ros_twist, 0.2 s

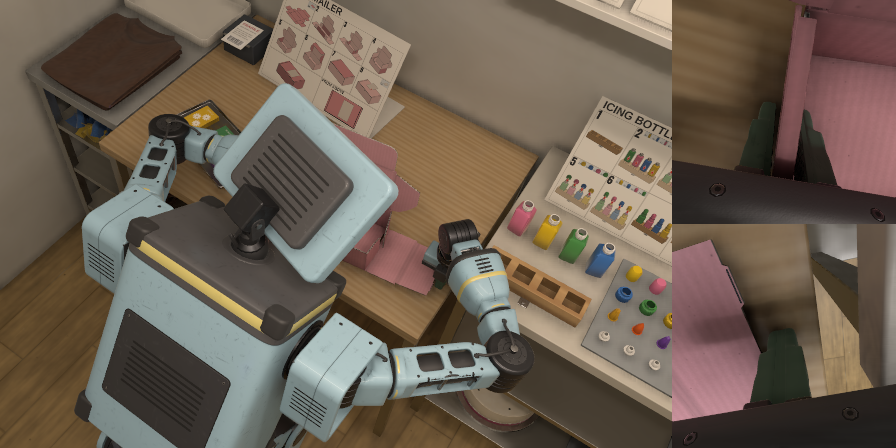R 529 -276 12, 1 0 -100, 4 -100 0, 0. L 508 138 19, 36 7 -93, 5 -100 -6, 15. Base. Camera -382 -461 1445, 51 28 -81, 56 -82 7

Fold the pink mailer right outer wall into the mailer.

right_twist: {linear: {x: -0.010, y: 0.047, z: 0.018}, angular: {x: 0.00, y: -0.01, z: 0.41}}
right_gripper: {position: 0.000}
left_twist: {linear: {x: 0.000, y: 0.000, z: 0.000}, angular: {x: 0.00, y: 0.00, z: 0.00}}
left_gripper: {position: 0.015}
cmd_vel: {linear: {x: 0.000, y: 0.000}, angular: {z: 0.00}}
